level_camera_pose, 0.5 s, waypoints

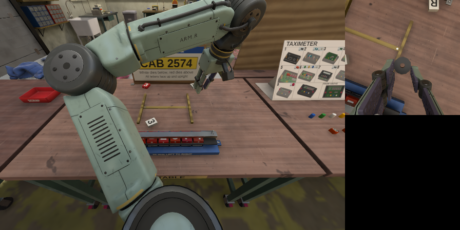R 119 254 421, -13 94 32, 93 0 36, 29. Base. Head 0 45. Camera 420, 0 71 71, 100 0 0
R530563355487594532593500536029 B500500500 E500500

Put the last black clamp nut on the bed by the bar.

R538565312485594531591501542021
